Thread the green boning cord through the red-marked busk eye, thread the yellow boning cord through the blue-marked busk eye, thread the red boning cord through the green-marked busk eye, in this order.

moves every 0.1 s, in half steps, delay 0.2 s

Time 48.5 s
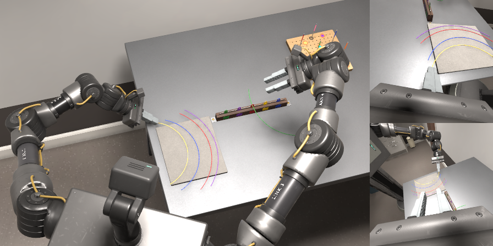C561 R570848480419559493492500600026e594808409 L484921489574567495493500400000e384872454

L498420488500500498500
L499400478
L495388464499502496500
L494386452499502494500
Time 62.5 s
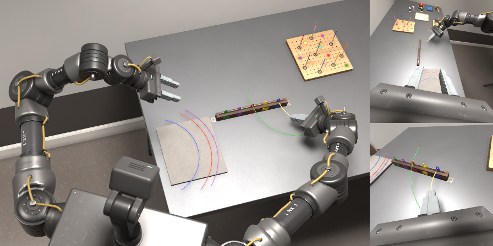C561 R604912492439562550564500577000e608847400 L503849474579561507509500400040e395835464

R494502517
R496502515
R497500508
R499500504
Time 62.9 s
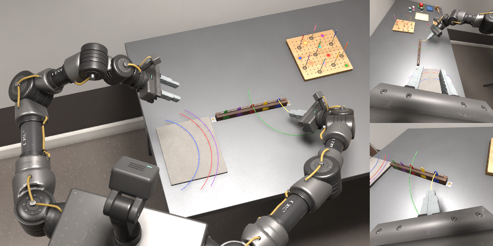C561 R603912495440562550564500577000e604849404 L503849474579561507509500400040e395835464

hold
R500500500
hold
R497502504500504502500
R492504513502510502500
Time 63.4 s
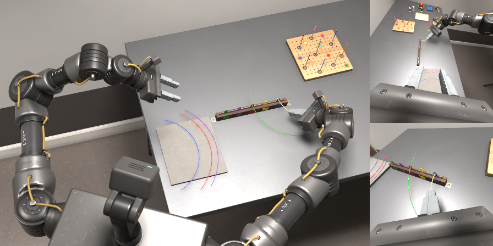C561 R603912496439562550564500577000e604849405 L503849474579561507509500400040e395835464

R484506520505514505500
R483506524509516507500
R481508527511518511500
R483506526514518512500
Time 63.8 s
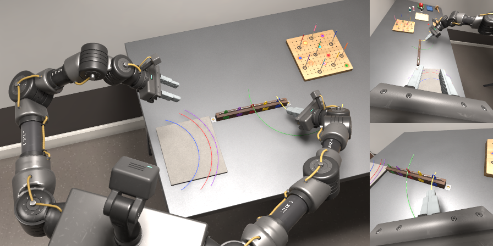C561 R600913499442559556569500572000e605851403 L503849474579561507509500400040e395835464

R485504522514514514500
R486502520516512514500
R486502520518512516500
R490500517518512516500
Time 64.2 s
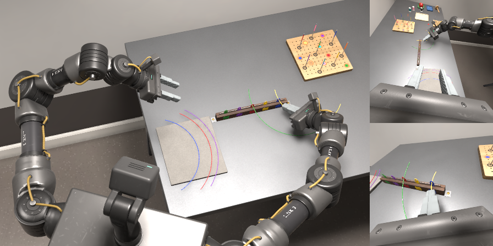C561 R597914504443548567576500565000e607857400 L503849474579561507509500400040e395835464

R492500515518510514500
R493498511515508510500
R495498509511506507513
R499498504
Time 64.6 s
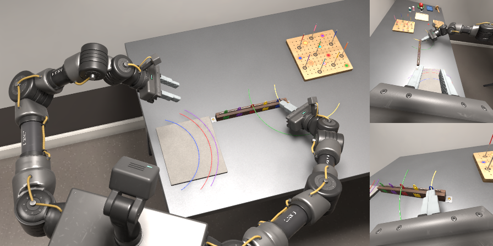C561 R595914507444535575580500560000e607864397 L503849474579561507509500400040e395835464

hold
hold
hold
hold
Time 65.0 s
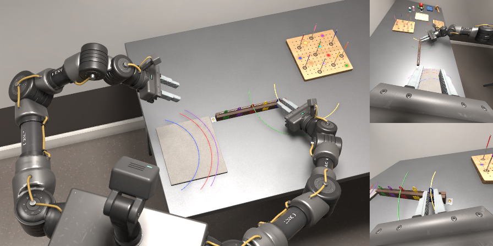C561 R595914508445533577581500558013e607866396 L503849474579561507509500400040e395835464

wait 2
R507482489 L499522510500508500500
R513460476500498500513 L499546520500516502500
R510436456500492498500 L496578533500526502500
R497428444497482496500 L495592541500530502500
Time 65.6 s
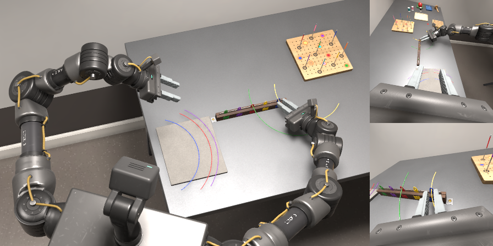C561 R596911506445533577581500558018e610863394 L503853476579562503504500400040e395838464

R477426434497472492500 L494606545500534502500
R461432432495464491500 L494606547500536502500
R451440432495460491500 L496610547500538502500
R451442432495460491500 L496610547500538502500
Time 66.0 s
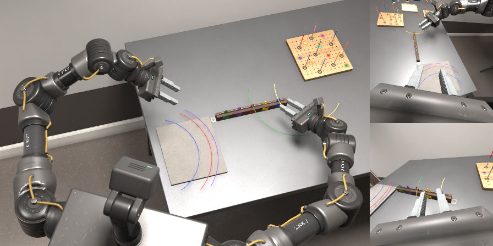C561 R593898494435537567571498570026e619852385 L502872484576563486482500402040e398845464

R451442432495460491500 L500612546502536502500
R453440432494458489500 L506612544502532502500
R451440434494458489500 L513608537502528502500e633478497
R453442434494460489500 L516602532502522502500e644492487
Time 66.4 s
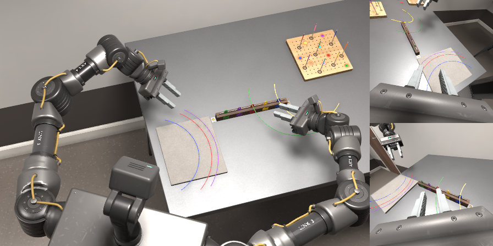C561 R584887481424543548551496586026e622840382 L502894493570563468459500409040e414844465

R453444434495460491500 L516580528502516502500e620510478
R453442432495460491500 L517560520502512502500e588526478
R449440432494460489500 L509536511e545522486
R449438432494460489500
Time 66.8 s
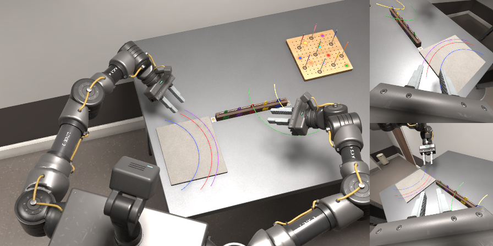C561 R576876469417550526527496596026e622827382 L505910498565564459447500415040e437845462

R449440434494460489500
R454444437495462491500
R463454446495468493500
R472464459495476495500
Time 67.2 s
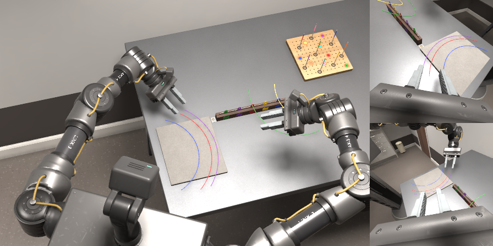C561 R566865456418556504503498600026e618813383 L505912498565564459447500415040e439847461

R483478476497486496500
hold
hold
hold
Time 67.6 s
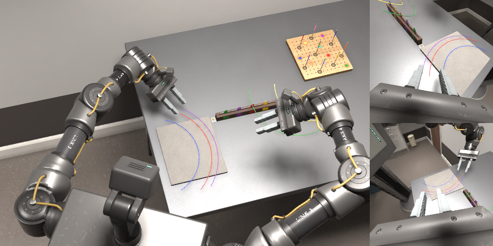C561 R563860451419559494492500600026e616807384 L505912498565564459447500415040e439847461

L511512492500502500472
L520522485
L528534480
L526532482
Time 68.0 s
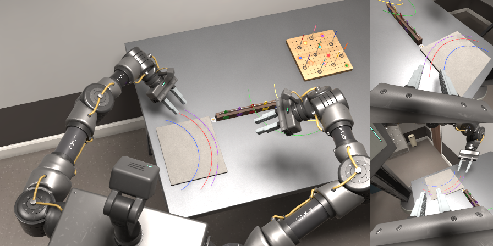C561 R563860451419559494492500600026e616807384 L507914497564564458446500416027e441848461

L521530487
L513526492
L507516495
hold
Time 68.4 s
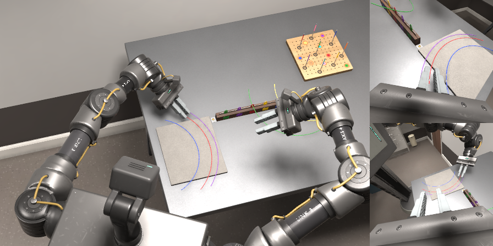C561 R563861451419559494492500600026e616807384 L511920494564564458446500416012e444852459

hold
hold
L500500500500500500488
hold
L500500500
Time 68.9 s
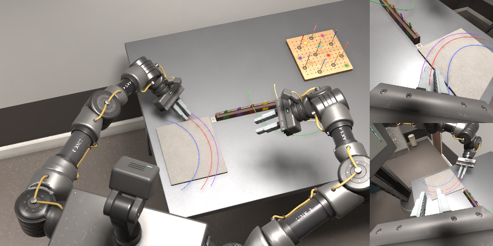C561 R563860451419559494492500600026e616807384 L512921494564564459446500416011e444853459

hold
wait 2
L498488500
L498466498
L495436493e443446526
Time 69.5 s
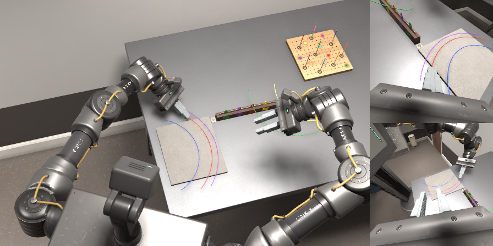C561 R563860451419559494492500600026e616807384 L512921494564564459446500416000e444853459

L490408485500500498500e421434530
L481392474497500496500e405434529
L473386463497500494500e396448522
L463392450495500495500
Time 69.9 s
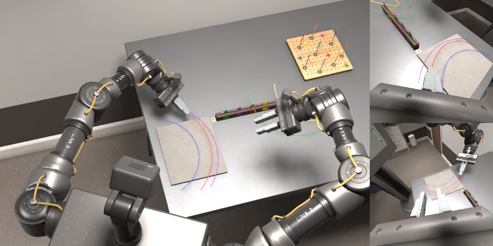C561 R563861451419558494492500600026e616808384 L511908493565564459446500416000e431842464

L452400440495500493500
L443408433495500493500
L438418427495502491500
L435426422493502493500
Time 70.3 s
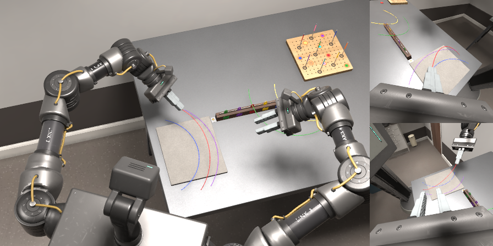C561 R563861451419558494492500600026e616808384 L503888483568560458447500415000e407837466

L435432418493502493500
L438436413493500495500
L449440406495498495500
L476454412497488496500
